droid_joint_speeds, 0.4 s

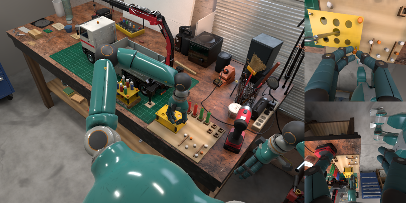R joints 117 100 -61 134 124 -78 -108, 360 -191 989, 4 33 -94, -99 12 0, 110, tips 0 -64 146, 12 63 147, -12 63 147. L joints 146 68 -106 119 -69 75 -21, 443 149 915, 3 5 -100, -5 -100 -5, 2, tips 0 10 146, 12 -12 147, -12 -6 146. Torso joints 366. Base. Camera -227 -184 1735, 60 41 -69, 57 -82 0

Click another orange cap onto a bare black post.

[0.00, 0.00, 0.00, 0.00, 0.00, 0.00, 0.00, 0.13, 0.000, 0.000, 0.000, 0.000, 0.000, 0.000, 0.000, 0.000, 0.000, -0.02, -0.01, -0.01, 0.01, -0.02, -0.02, 0.01, 1.00, 0.000, 0.000, 0.000, 0.000, 0.000, 0.000, 0.000, 0.000, 0.000, 0.000, 0.000, 0.000, 0.000]
